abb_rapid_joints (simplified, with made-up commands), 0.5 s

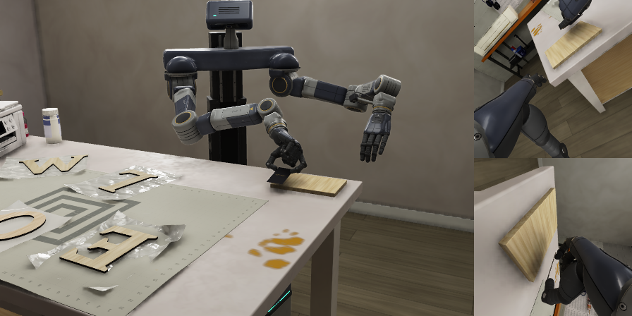R joints -3 73 -65 60 14 -66 -5, 705 26 44, 58 -50 -64, 65 76 0, 26, tips 16 19 107, 16 75 108, 6 45 65, -10 42 58, -22 41 52. L joints 52 82 -66 58 92 -76 -36, 618 345 46, 0 0 -100, -78 62 0, 96, tips 15 37 106, 21 -130 107, 4 -130 109, -12 -131 105, -31 -125 83. Torso joints 500. Camera 2027 -352 499, -94 17 -29, 19 98 -2
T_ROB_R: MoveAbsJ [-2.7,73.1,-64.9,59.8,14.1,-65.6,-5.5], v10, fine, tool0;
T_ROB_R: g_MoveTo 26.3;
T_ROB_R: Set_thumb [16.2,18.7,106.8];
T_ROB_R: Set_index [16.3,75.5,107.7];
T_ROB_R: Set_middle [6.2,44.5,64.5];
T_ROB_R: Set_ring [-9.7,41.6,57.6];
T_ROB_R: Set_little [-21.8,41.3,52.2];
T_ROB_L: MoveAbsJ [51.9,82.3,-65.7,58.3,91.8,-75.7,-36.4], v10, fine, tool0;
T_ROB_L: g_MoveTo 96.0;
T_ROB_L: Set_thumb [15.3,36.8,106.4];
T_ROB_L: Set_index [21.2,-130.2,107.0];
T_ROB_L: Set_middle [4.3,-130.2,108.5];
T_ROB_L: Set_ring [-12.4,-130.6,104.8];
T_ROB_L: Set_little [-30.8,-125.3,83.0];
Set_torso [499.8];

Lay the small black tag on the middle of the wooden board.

T_ROB_R: MoveAbsJ [-16.9,75.2,-64.3,44.6,10.8,-62.3,-0.4], v200, fine, tool0;
T_ROB_R: g_MoveTo 11.2;
T_ROB_R: Set_thumb [16.7,22.2,106.0];
T_ROB_R: Set_index [17.0,71.2,106.4];
T_ROB_R: Set_middle [6.2,44.6,64.5];
T_ROB_R: Set_ring [-9.8,41.7,57.5];
T_ROB_R: Set_little [-21.2,40.5,52.7];
T_ROB_L: Set_thumb [15.3,36.9,106.3];
T_ROB_L: Set_index [21.2,-130.5,106.8];
T_ROB_L: Set_middle [4.4,-130.2,108.5];
T_ROB_L: Set_ring [-12.4,-130.7,104.7];
T_ROB_L: Set_little [-30.4,-125.4,82.9];
